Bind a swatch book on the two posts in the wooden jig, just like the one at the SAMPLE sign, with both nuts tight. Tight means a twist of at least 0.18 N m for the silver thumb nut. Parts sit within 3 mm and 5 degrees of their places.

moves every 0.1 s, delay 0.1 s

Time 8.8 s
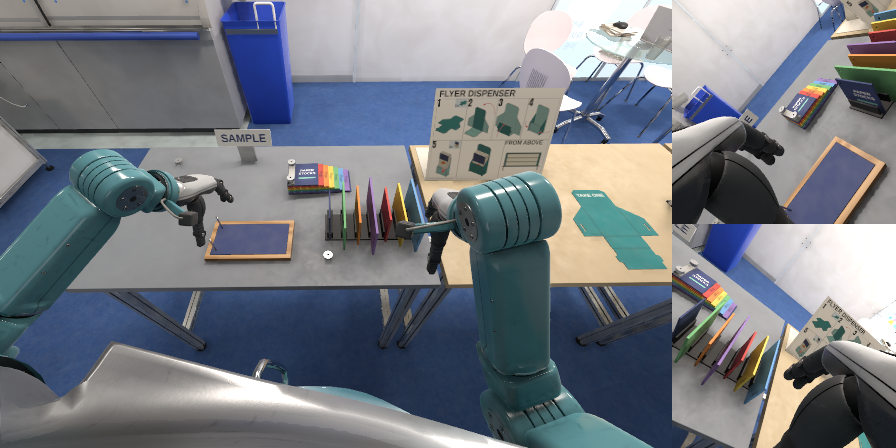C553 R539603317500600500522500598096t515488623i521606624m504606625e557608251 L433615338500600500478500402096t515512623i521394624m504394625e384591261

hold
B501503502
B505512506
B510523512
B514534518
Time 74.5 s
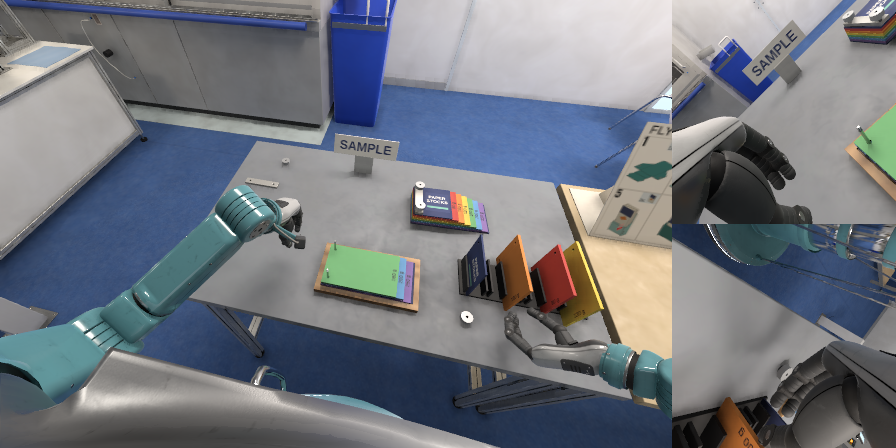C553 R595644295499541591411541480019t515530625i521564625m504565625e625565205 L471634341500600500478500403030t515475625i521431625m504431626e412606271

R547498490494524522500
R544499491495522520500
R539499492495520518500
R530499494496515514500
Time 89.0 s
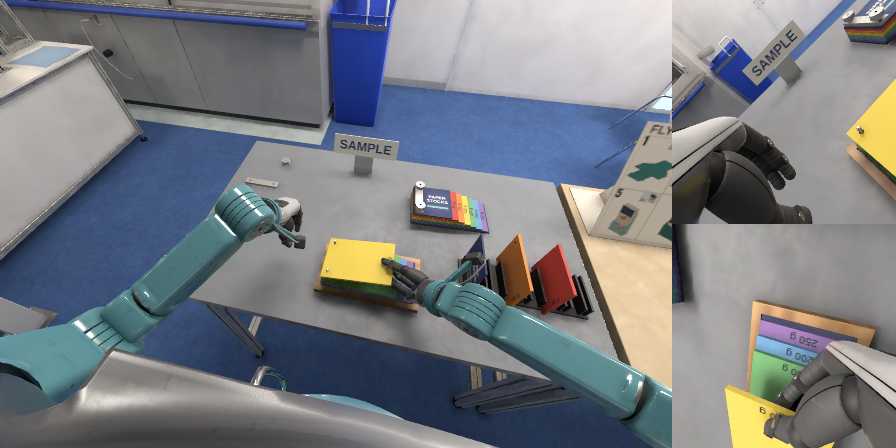C553 R525642325433514573516599497001t514538624i518553625m504554625e601595240 L470634341500600500478500403030t515475625i521431625m504431626e412606271

R501504501480503481500t500499500i499502500m500502500
R507504500484502484500t500499500i500502500m500503500
R515504498489501490500t500501500i500500499m500500499
R521504495495501496500t501495500i500506500m500505500
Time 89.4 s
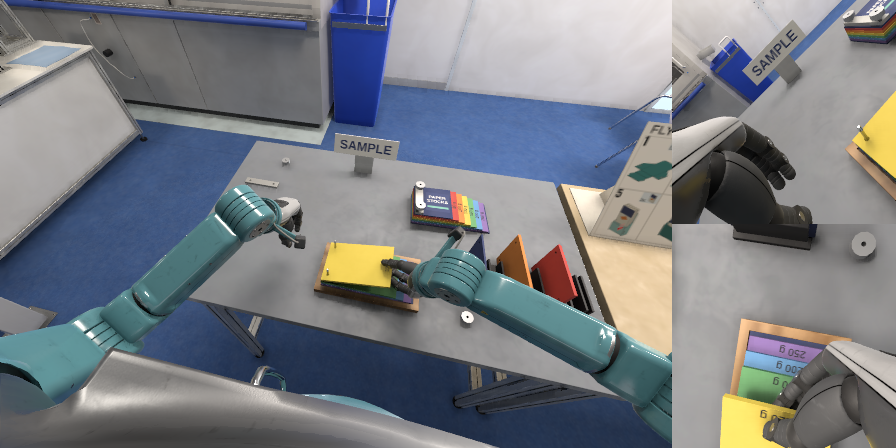C553 R528645325443546567538588472006t514535625i518556626m503557625e597593252 L471634341500600500478500403030t515475625i521431625m504431626e412606271

R522502492498503501500t501493500i501510499m500508500e516492490
R517499484497509508500i502509500m501509500
R512496476496514514500t501497500i503504500
R510494469495518518500m500502500
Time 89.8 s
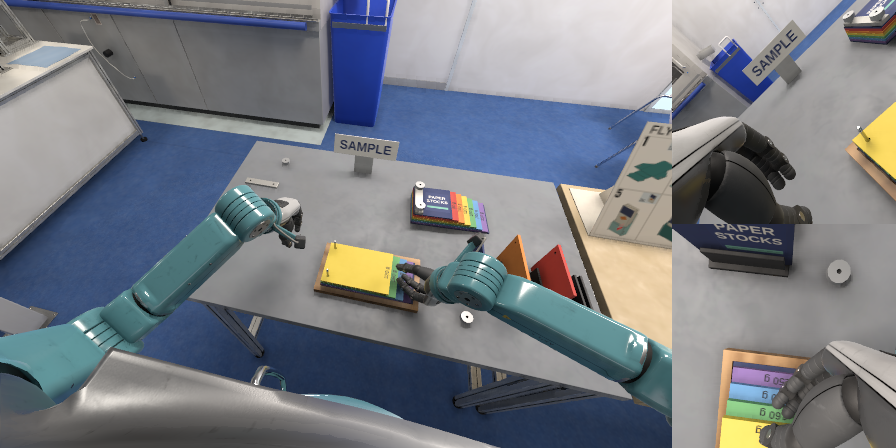C553 R536646320446547570530588464020t515529625i519565625m504564625e602590249 L471634341500600500478500403030t515475625i521431625m504431626e412606271

R511494468495521520500m500499500
R517496474494522521500
R523498483494522521500
R527499489494522521500
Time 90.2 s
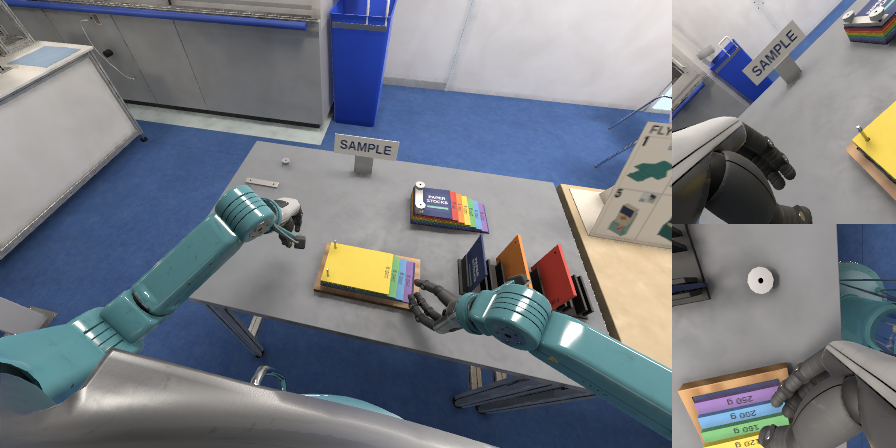C553 R542643309457539582491588454020t515529625i521564625m504564625e610590233 L471634341500600500478500403030t515475625i521431625m504431626e412606271

R529501491494522521500
R530501493494522520500
R531501493494522520500
R530500493494522521500
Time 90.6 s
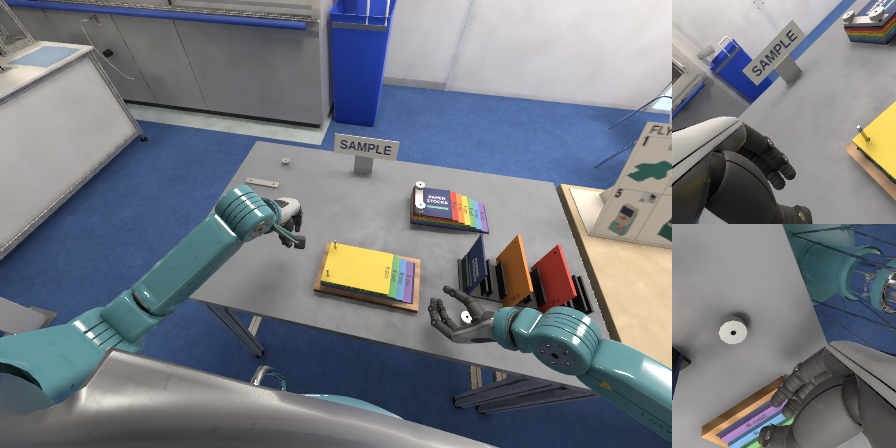C553 R555643306474536590451575456020t515529625i521564625m504564625e616584221 L471634341500600500478500403030t515475625i521431625m504431626e412606271

R530500493494522521500e513479485
R530500494494522521500
R530500494495521521500
R530500494495521520500e504489483
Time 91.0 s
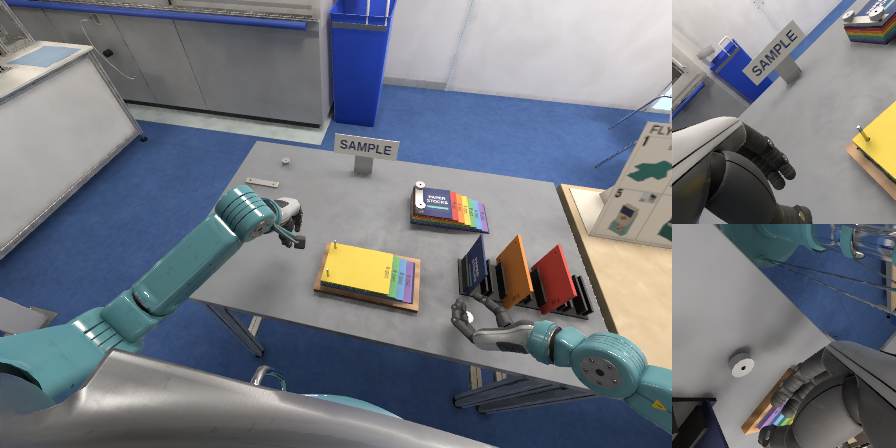C553 R569643303492539592419551472020t515529625i521564625m504564625e622576214 L471634341500600500478500403030t515475625i521431625m504431626e412606271

R530500494494522520500e497501475
R529500494494522520500e491509470
R529500494494522520500
R527499495495520519500
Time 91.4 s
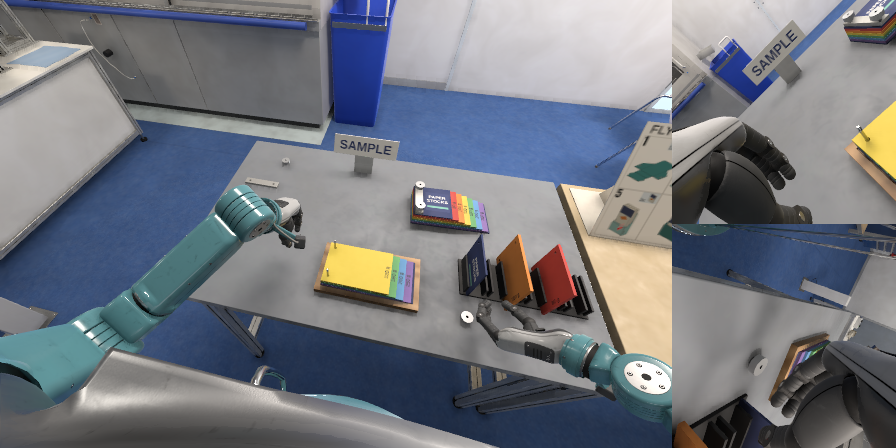C553 R582643300509547588403523497020t515529625i521564625m504564625e621574204 L471634341500600500478500403030t515475625i521431625m504431626e412606271

R524499496496518517500
R518499497497513512500
R512500498498509508500
R506500499499505504500
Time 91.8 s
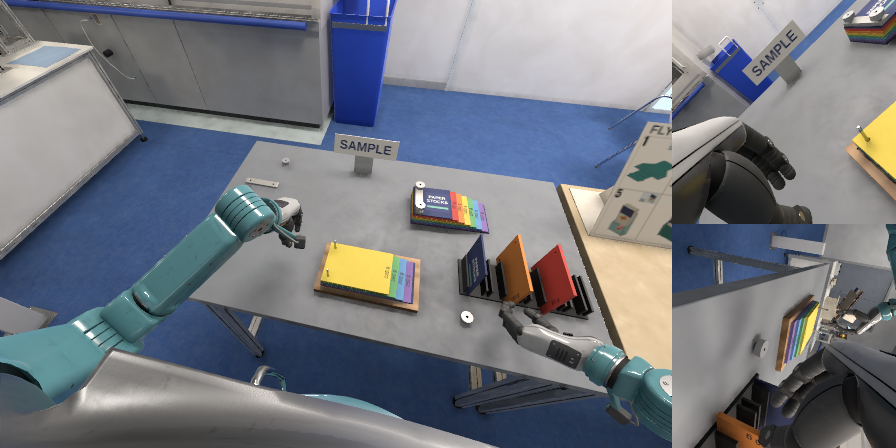C553 R592644298517555582402502519020t515529625i521564625m504564625e617577196 L471634341500600500478500403030t515475625i521431625m504431626e412606271

hold
R500500500500500500500
hold
R500500501t500502500i500498500m500499501
R501501505t500505499m500499500
R502502511t500502500i500499500m500499500
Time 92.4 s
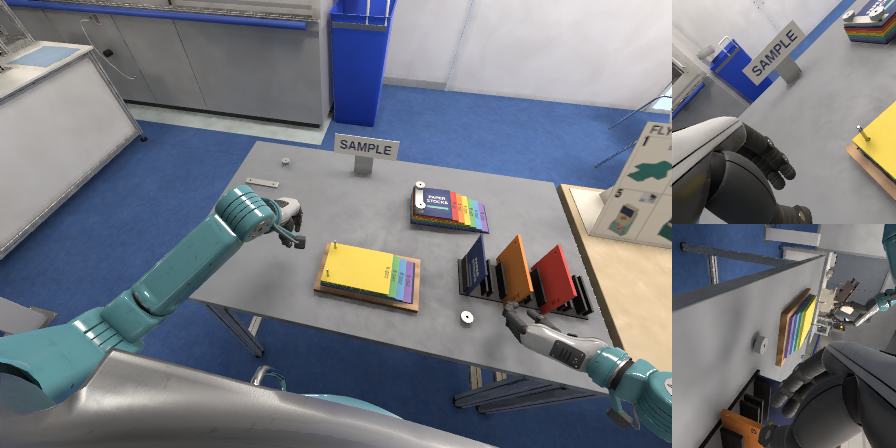C553 R593644298518556581402500522019t515530625i521564625m504564625e617578195 L471634341500600500478500403030t515475625i521431625m504431626e412606271

R503503516i500499500m500499500
R504504519
R504504518
R503502513t500502500i500498500m500498500
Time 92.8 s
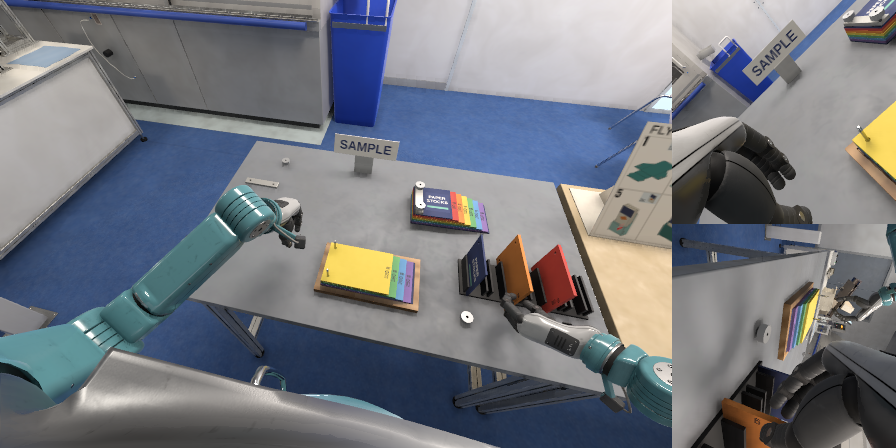C553 R594645304518556581402500522016t515532625i521562625m504563625e617580200 L471634341500600500478500403030t515475625i521431625m504431626e412606271

R501501507t500505500i500495500m500495500
Rt500505500m500495500
Rt500505500i500495500m500495500
Rt500505500i500495500m500495500
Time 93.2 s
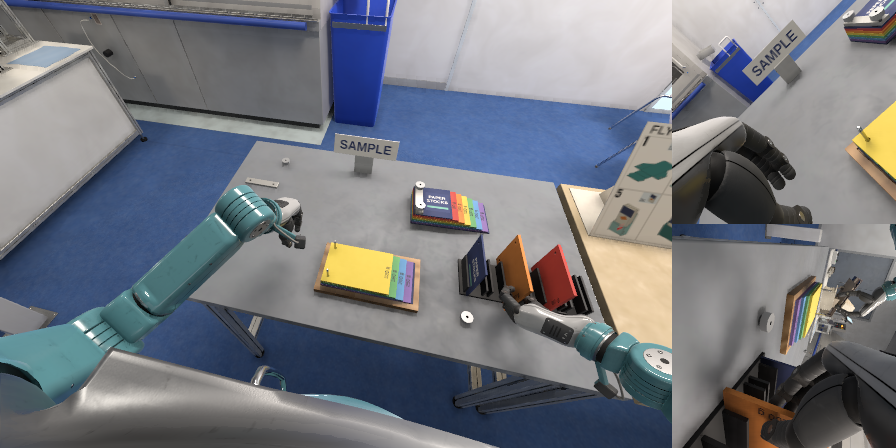C553 R595646308518556581402500522008t515535625i521559625m504559626e617581204 L471634341500600500478500403030t515475625i521431625m504431626e412606271

Rt500505500i500495500m500495500
Rt500500499m500497500
Rt501510496i500494497m500497498
Rt502521491i499489494m500495496
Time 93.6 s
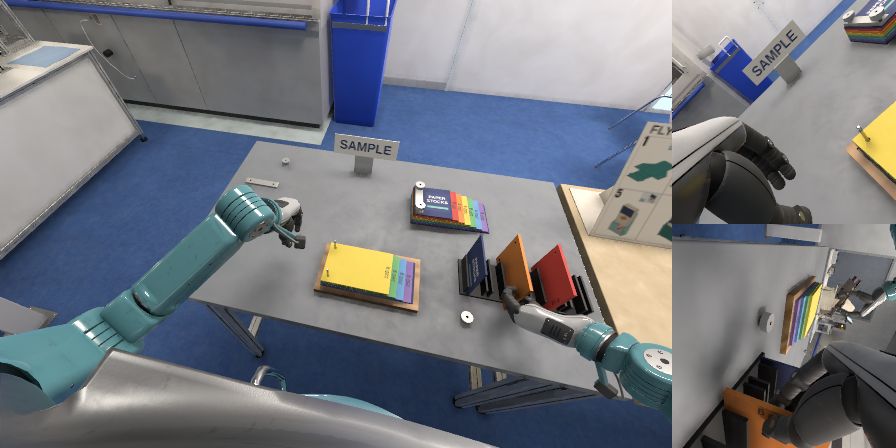C553 R595646308518556581402500522003t515537625i521555626m504555626e617581203 L471634341500600500478500403030t515475625i521431625m504431626e412606271

Rt503529487i499484492m501492495
R500499500
R500491500
R500481500
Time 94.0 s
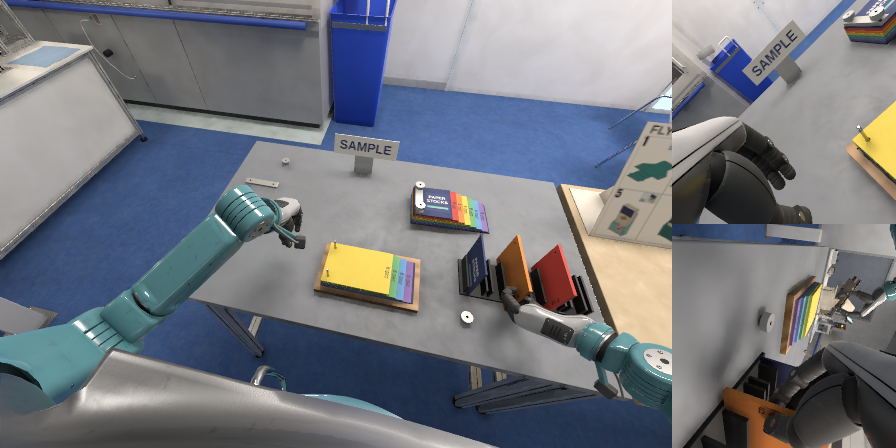C553 R595645308518556581402500522000t516539624i524554625m505555625e617581203 L471634341500600500478500403030t515475625i521431625m504431626e412606271

R501467500
R500454500
R498445501501498498500
R492445502503495495500
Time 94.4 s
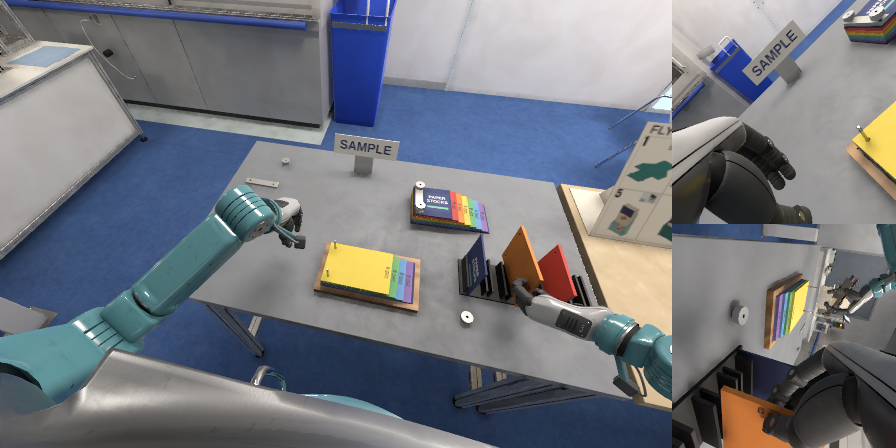C553 R595632307518556581402500522000t516539624i525553625m505555625e623569204 L471634341500600500478500403030t515475625i521431625m504431626e412606271

R483463504507490489500
R475485505510485483500
R474497506511483482500
R476501507511484483500
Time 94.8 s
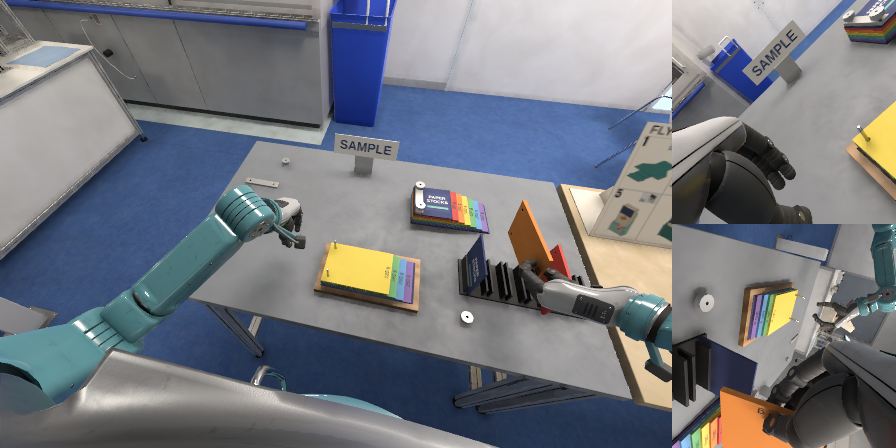C553 R588617309515546587401514509000t516539624i525553625m505555625e629555208 L471634341500600500478500403030t515475625i521431625m504431626e412606271

R476503505509486484500
R478502505508487485500
R481502505507489486500t503526488m500490495
R481503504508489486500
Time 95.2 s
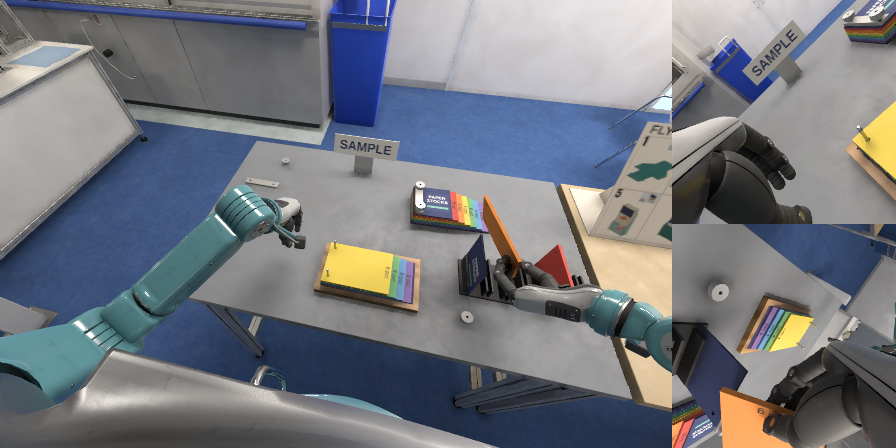C553 R578617312504531595407537492000t516539624i525553625m505555625e628558213 L471634341500600500478500403030t515475625i521431625m504431626e412606271

R477503505510486484500
R473503507511483480500
R470504509512482479500t504526488i495484492
R469504509512481479500
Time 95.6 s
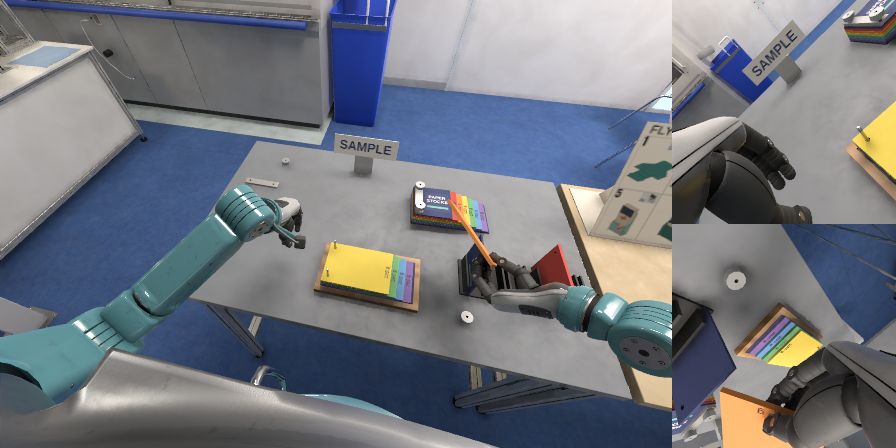C553 R568618314490519598422559481000t516539624i525553625m505555625e626566217 L471634341500600500478500403030t515475625i521431625m504431626e412606271

R468505509512481479500e491518521
R467505509512482479500e490517523
R467505509512482479500
R466505510512482479500
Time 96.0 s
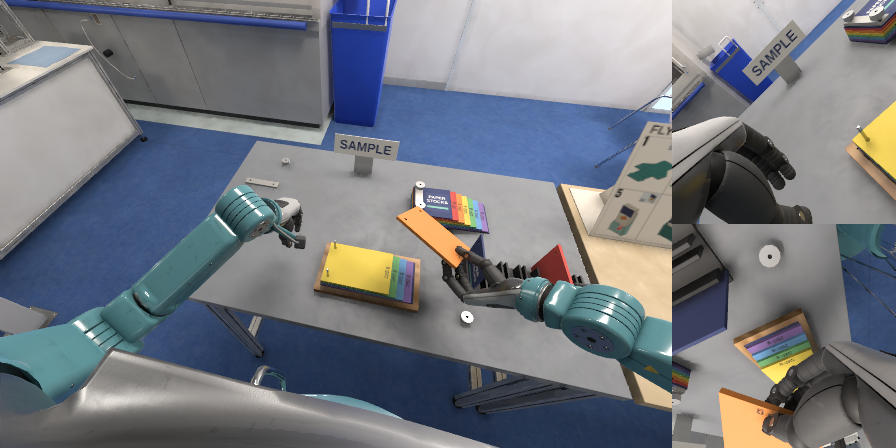C553 R553619318468508594451584476000t517539624i526552624m505555625e622574225 L471634341500600500478500403030t515475625i521431625m504431626e412606271

R465506510512482478500
R465506510511482479500
R465506510511482479500
R466506511511483480500
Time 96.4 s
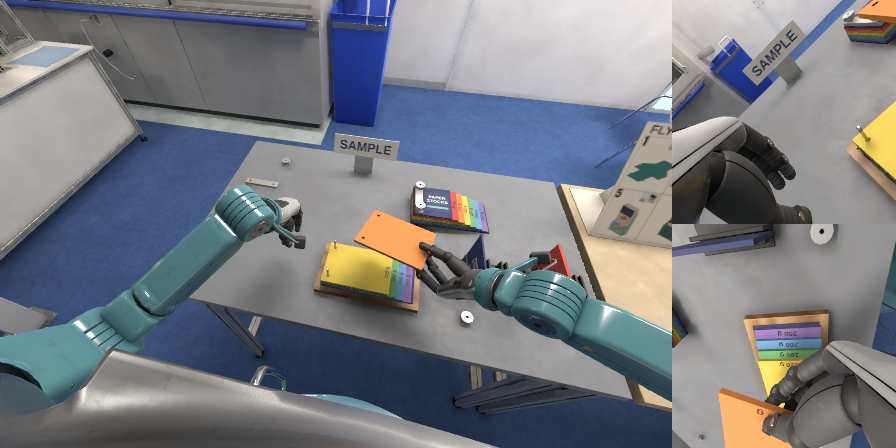C553 R538622322446506584486598483000t517539624i526552624m505555625e615582236 L471634341500600500478500403030t515475625i521431625m504431626e412606271

R470511509509486484500e482508526
R475516507506490490500t505527488i494483492
R482518504503495495500
R489517502
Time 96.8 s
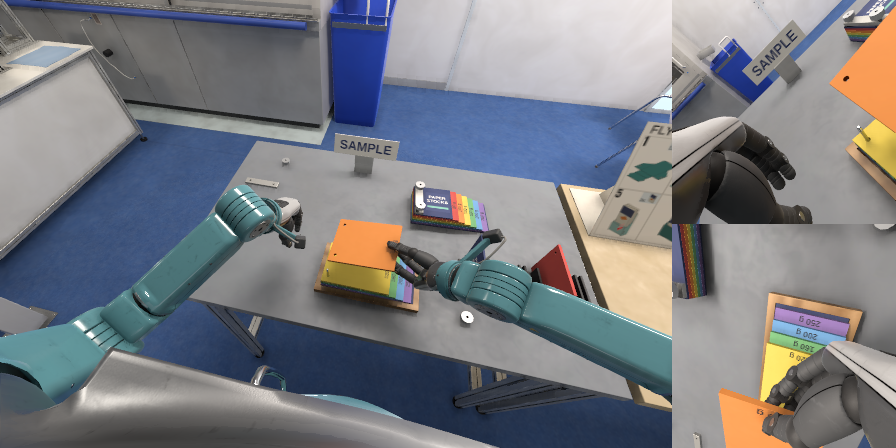C553 R524626325431510572511599496000t517539624i525553625m505555625e608586247 L471634341500600500478500403030t515475625i521431625m504431626e412606271

R495511500i498484492
hold
hold
Ri494483492
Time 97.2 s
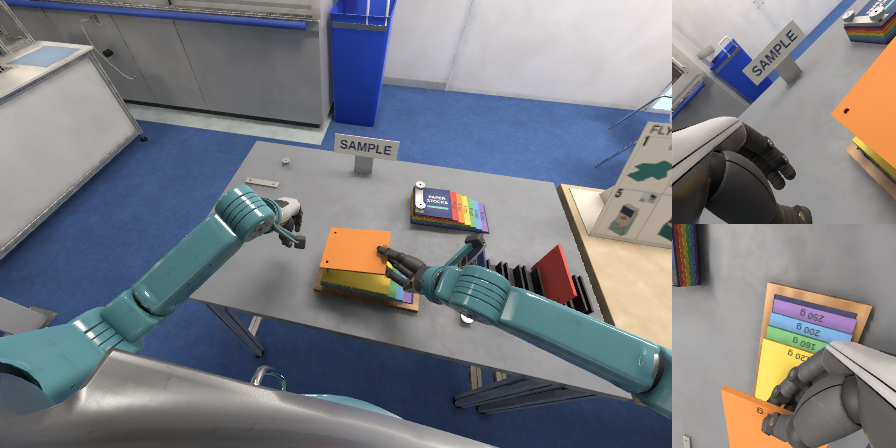C553 R521631326430511571513599497000t518538624i525552625m505555625e604589248 L471634341500600500478500403030t515475625i521431625m504431626e412606271

hold
hold
R500504500499499502500
R500508500498497504500
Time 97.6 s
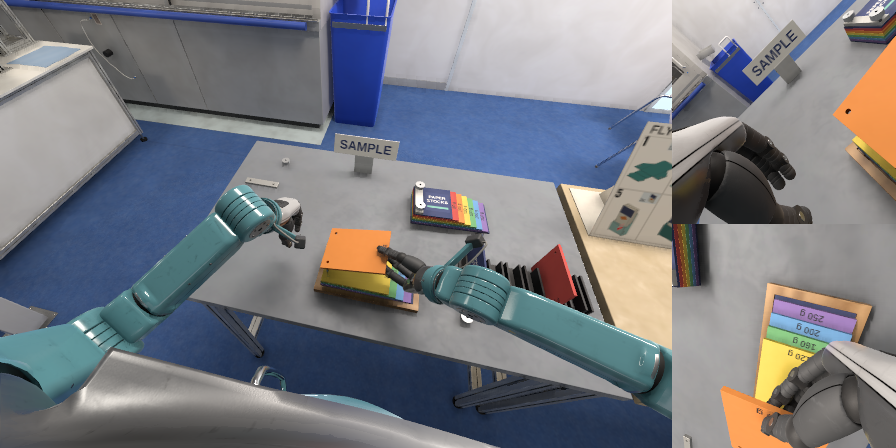C553 R521631326430511571513599497000t517538624i523553625m505554625e604589248 L471634341500600500478500403030t515475625i521431625m504431626e412606271

R500509499497497506500
R500508499497497505500
R500505499498498503500
hold
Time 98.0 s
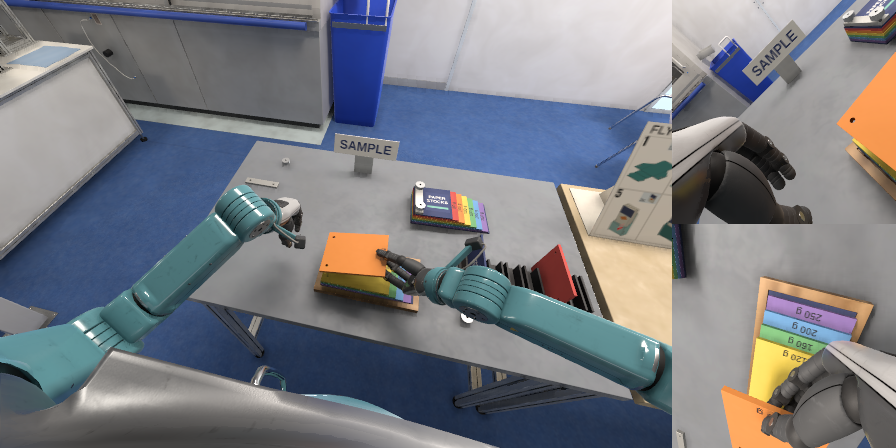C553 R521634325427509568506600494000t517538624i523553625m505554625e605587248 L470634341500600500478500403030t515475625i521431625m504431626e412606271

hold
hold
R500503500502501499500
R500506500504503499500
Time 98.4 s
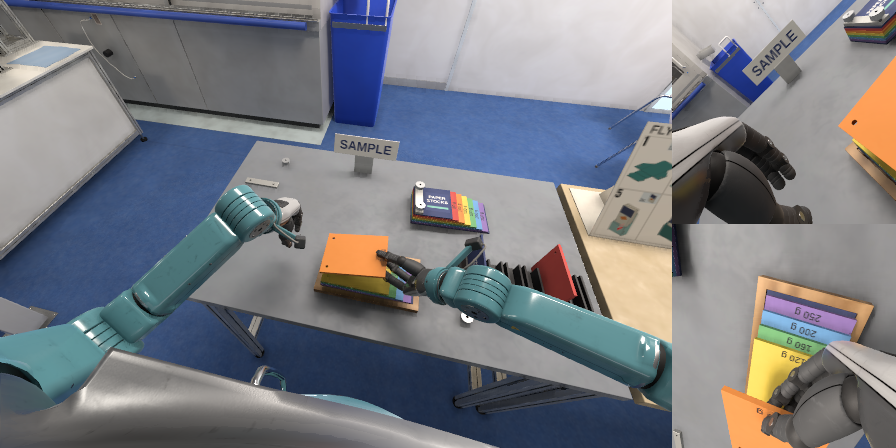C553 R521635325427508567505600493000t517538624i523553625m505554625e605587249 L471634341500600500478500403030t515475625i521431625m504431626e412606271

R500506499504503499500
R501505500503502499500
R501505500
R500505500
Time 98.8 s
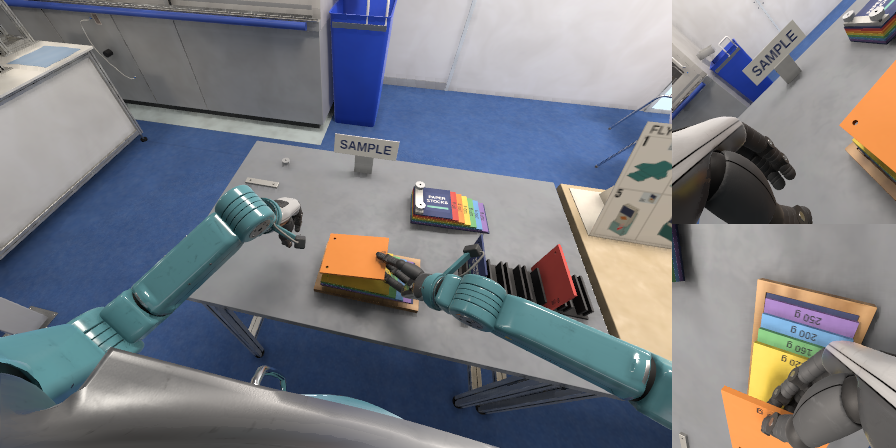C553 R521637325429506570507600498000t517538624i523553625m505554625e603591246 L471634341500600500478500403030t515475625i521431625m504431626e412606271

R500506500
R500507500
R500505500
R500502500
